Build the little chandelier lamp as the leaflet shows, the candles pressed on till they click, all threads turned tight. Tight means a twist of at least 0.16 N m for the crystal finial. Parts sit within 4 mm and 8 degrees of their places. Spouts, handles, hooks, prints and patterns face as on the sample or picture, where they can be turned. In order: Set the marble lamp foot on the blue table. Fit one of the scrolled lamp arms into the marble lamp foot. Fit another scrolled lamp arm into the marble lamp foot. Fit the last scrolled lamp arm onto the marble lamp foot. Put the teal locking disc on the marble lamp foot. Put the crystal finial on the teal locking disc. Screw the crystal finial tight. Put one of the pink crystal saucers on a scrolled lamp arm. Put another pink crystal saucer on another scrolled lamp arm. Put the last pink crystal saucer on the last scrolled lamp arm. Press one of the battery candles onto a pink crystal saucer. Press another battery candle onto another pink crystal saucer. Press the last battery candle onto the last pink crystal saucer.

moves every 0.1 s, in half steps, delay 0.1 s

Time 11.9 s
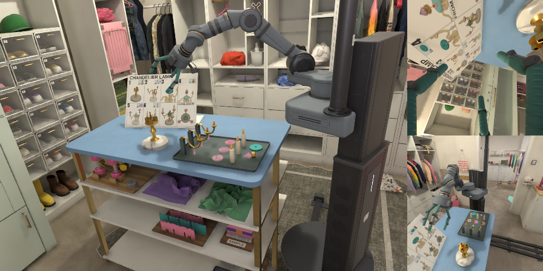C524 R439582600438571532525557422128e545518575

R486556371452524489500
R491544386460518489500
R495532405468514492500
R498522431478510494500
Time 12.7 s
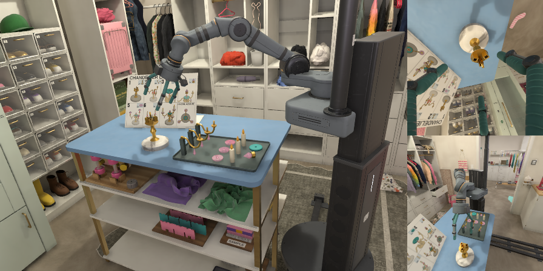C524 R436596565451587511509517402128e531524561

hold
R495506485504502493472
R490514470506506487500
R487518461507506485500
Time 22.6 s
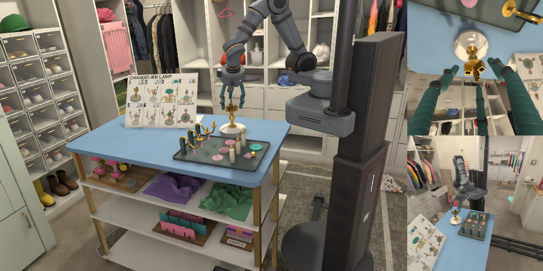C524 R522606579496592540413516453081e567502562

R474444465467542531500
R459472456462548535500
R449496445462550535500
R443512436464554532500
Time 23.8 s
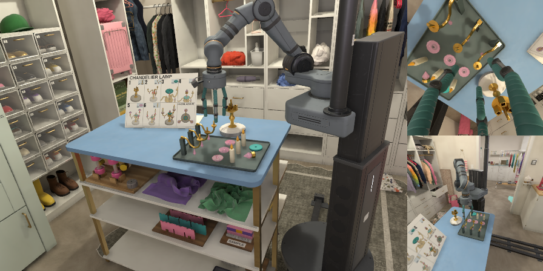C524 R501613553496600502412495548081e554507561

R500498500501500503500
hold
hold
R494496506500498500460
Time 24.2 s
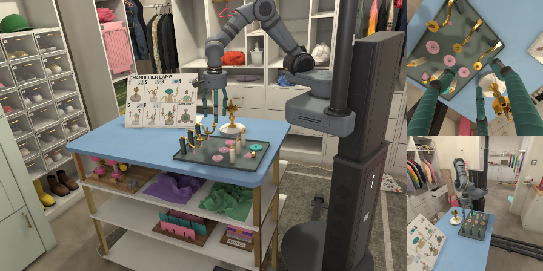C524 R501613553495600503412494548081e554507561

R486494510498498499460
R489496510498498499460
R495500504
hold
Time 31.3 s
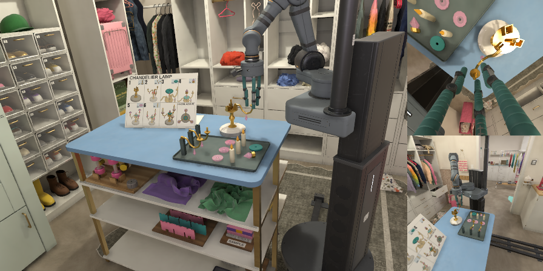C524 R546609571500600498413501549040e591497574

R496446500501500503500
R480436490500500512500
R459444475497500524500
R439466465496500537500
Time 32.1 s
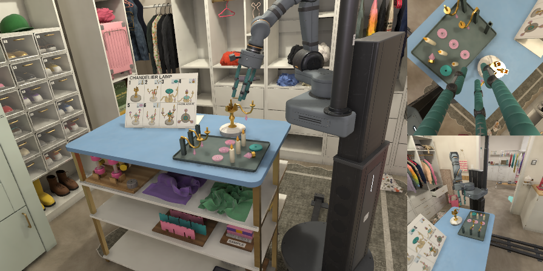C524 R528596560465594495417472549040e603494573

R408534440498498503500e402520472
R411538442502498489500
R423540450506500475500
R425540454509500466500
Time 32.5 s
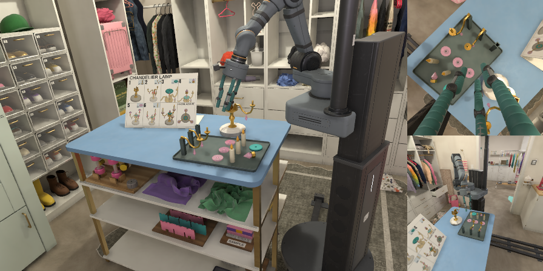C524 R509603548468595495416474548040e583498567

R427542455511500460500
R437538461508500468500
R451530469506500483500
R469518481503500495500
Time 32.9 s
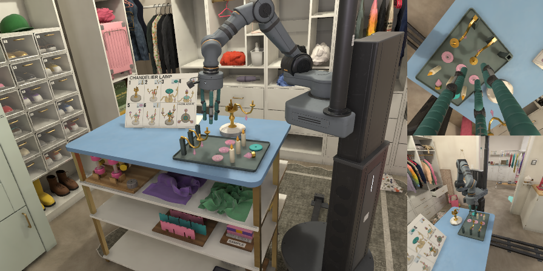C524 R495611539494600501412494547040e552508555

R486506492
hold
hold
hold
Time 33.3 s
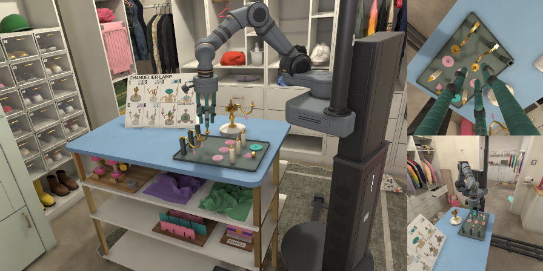C524 R492613537495600502412494547040e546512551

R499518502498500499500
R499538502
R498548503
R497546501
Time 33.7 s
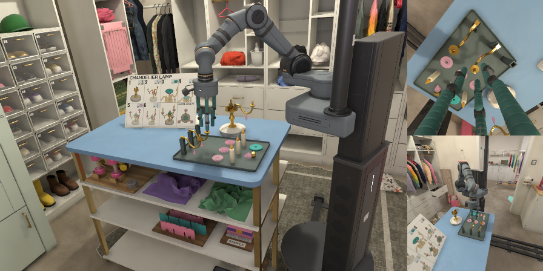C524 R492618537495600502412495547040e544513552

R498534499
R500522500
R500512500
hold
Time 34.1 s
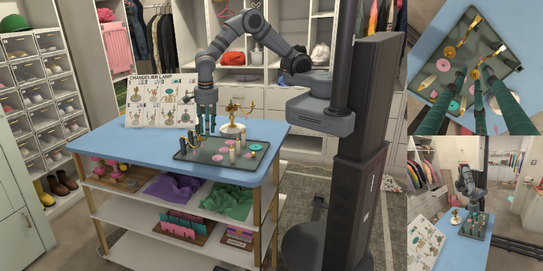C524 R491625537495600502412495547040e541517551

hold
hold
R500500500500502500460
hold
R500500500500500500500
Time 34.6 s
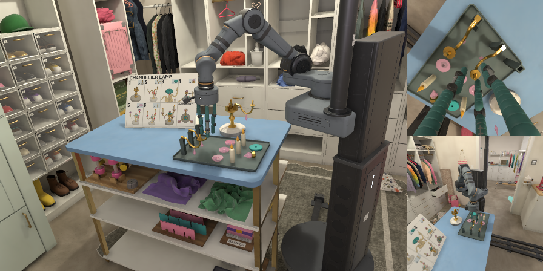C524 R491625537495600502412495547038e541517551

hold
hold
hold
hold
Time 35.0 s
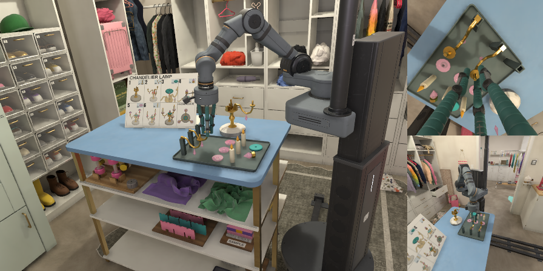C524 R491625537495600502412495547025e541517551

hold
R500496500
R500488500
R502474501
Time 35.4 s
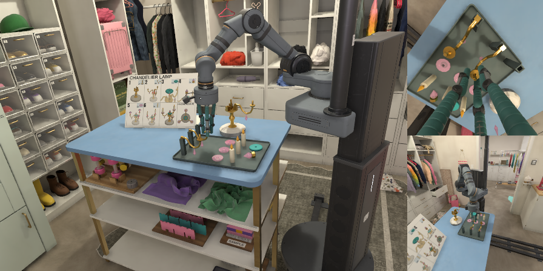C524 R491624537495600502412495547024e541517551

R504458505
R510444525501490506500
R520436555502476515500
R529436575504460524500
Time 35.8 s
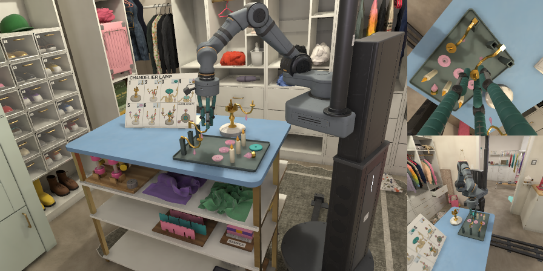C524 R492615541492600502410492542024e546512553

R530444577508446529500
R526454572513438529500
R523458569518436528500
R525458570521438523500
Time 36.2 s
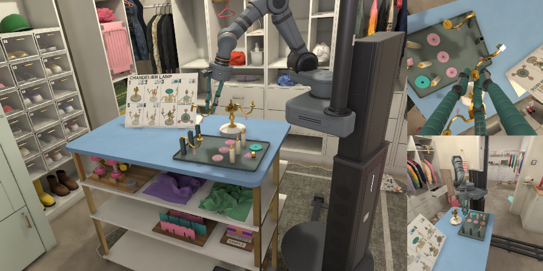C524 R498603557469595500405469502024e568502565

R527460571524440515500
R527462571525440506500
R525466570525442501500
R525468570526442500500
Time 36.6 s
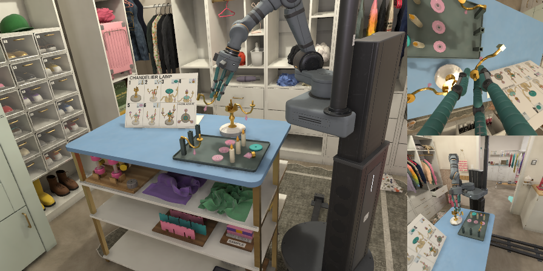C524 R504595572460592499418464455024e584498573

R529468570527442498500
R531472571528440494500
R530478573526440485500
R531486576523438474500
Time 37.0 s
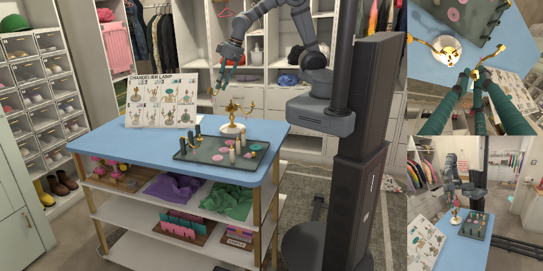C524 R510588587463593499446477419024e592497578

R532496577519438465500
R534516575515440460500
R533542572511446460500
R525560555507458466500
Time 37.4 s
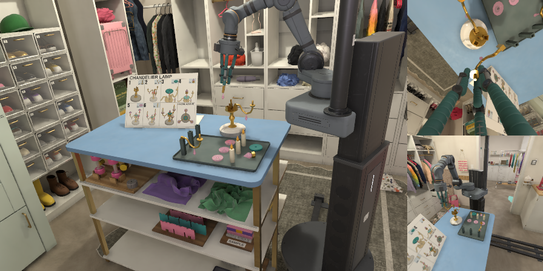C524 R517589604487599498484496401024e583501584

R513566529504474479500
R505550510504488490500
R502522501
R503504499
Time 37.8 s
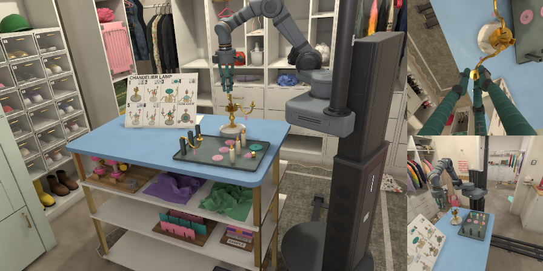C524 R519600610501600500500500400024e572507590

hold
hold
R497508498498502499500
R495514497497502498500
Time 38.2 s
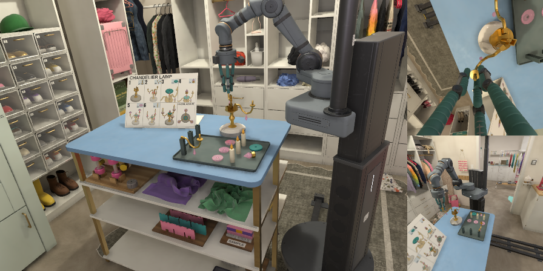C524 R520601610501600500500500400024e572507589

R497516498
R498514499
R501512498
R501512498
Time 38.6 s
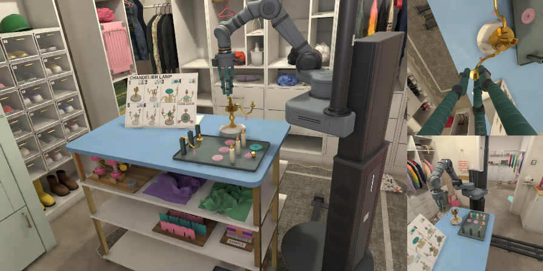C524 R519604609502600499500499400024e570508590

R500516500
R500520500
R502520501
R502518501
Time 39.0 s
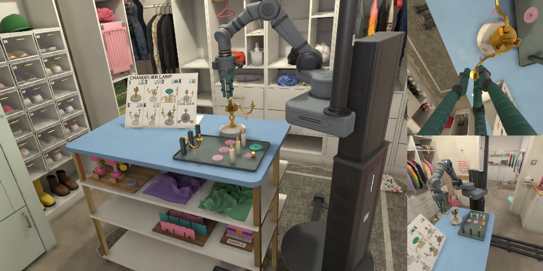C524 R519608609502600499500499400024e569509591

hold
hold
hold
R500502500502500501516
hold
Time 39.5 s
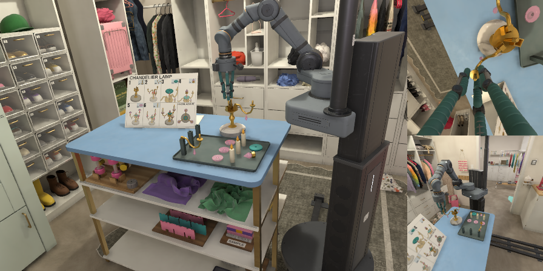C524 R519609609501600498499498400024e568510591

R500500500500500500500
hold
hold
hold
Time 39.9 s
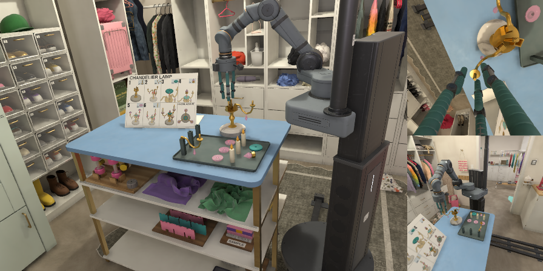C524 R519609609501600499499499400040e569510591

R500496500
R500490500
R498470499
R496442495501498503500
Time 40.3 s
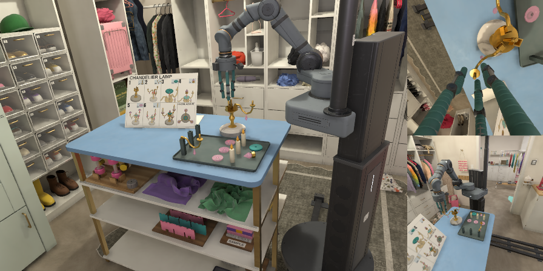C524 R519608609501600499499499400040e569509591

R489430477502488508500
R478442449502472515500
R469462429506458525500
R467482428509448531500
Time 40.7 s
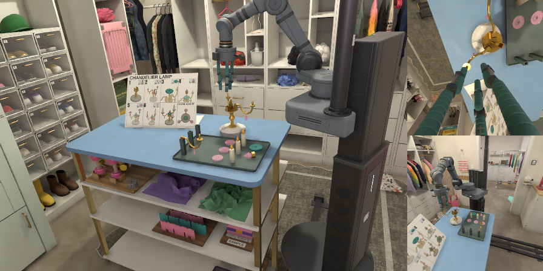C524 R516595602492600500514501401040e575504586

R469494432512442531500
R469500436514438530500
R469504436518436528500
R470508434523438524500
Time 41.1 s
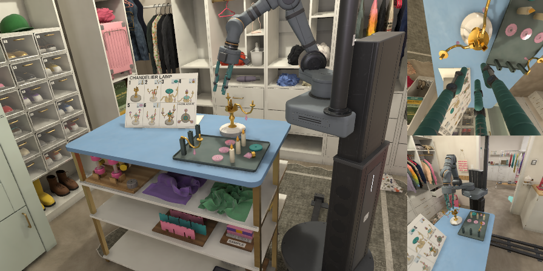C524 R509594587469595501553518417040e585500579

R472510431525438516500
R471512430526436507500
R471514430528434501500
R471516430527434498500
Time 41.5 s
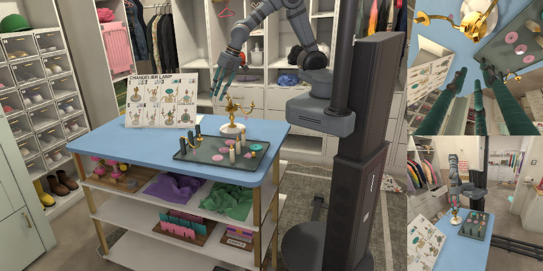C524 R503596572459591501581537455040e586499574

R473516429527436498500
R474518432528436496500e463516472
R472518431528434494500
R476518433525436490500
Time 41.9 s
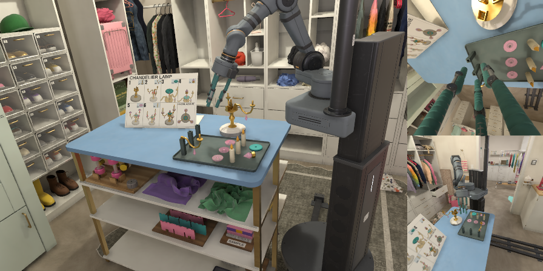C524 R497600557461592501592539508040e578501568

R473518434524436484500
R473520436522438480500
R476520436521438478500
R478520437518436476500
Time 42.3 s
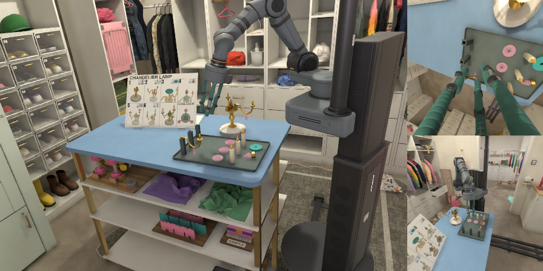C524 R492604543473596501580522555040e565505560

R475522430514438473500
R471528421511444474500
R470530423508456479500
R475528438505474489500
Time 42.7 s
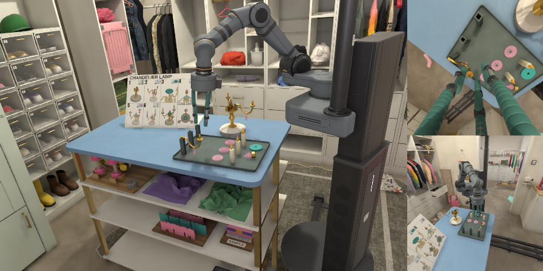C524 R487609527492600502551502586040e546512548

R487520461499490497500
R495510485
R498502499499500502500
R500500500
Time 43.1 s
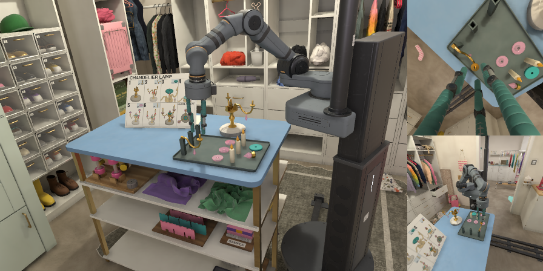C524 R484613520495600502544500590040e538518541

hold
hold
R499518502501500498500
R497536501
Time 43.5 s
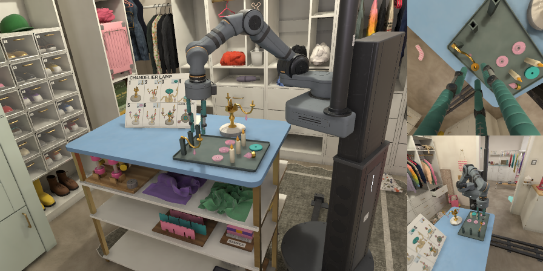C524 R484613520495600502544500590040e539518541

R496548500
R497546501
R499534502
R499522502
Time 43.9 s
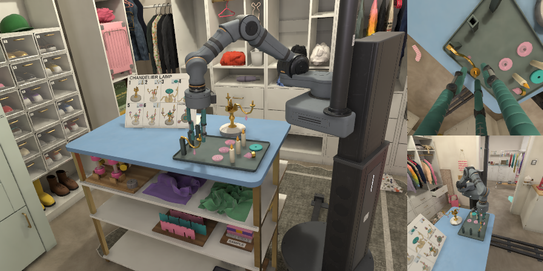C524 R484623520496600503544499590040e535522540

R499512502
hold
hold
hold
hold
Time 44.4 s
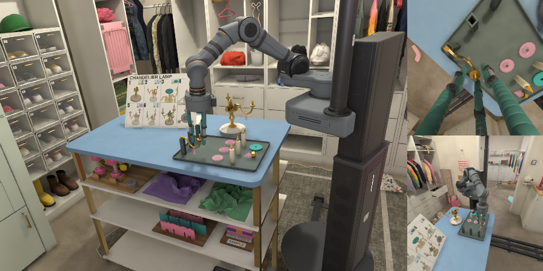C524 R483625520496600503544499590040e535523540

R500500500500500500460
hold
hold
hold
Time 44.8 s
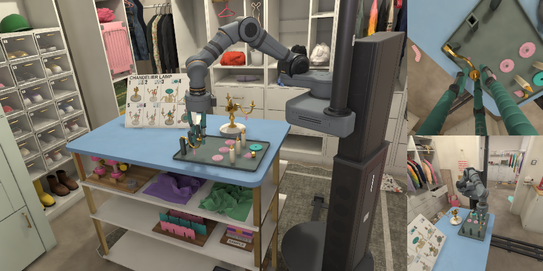C524 R483625520496600503544499590029e535523540

hold
hold
hold
hold
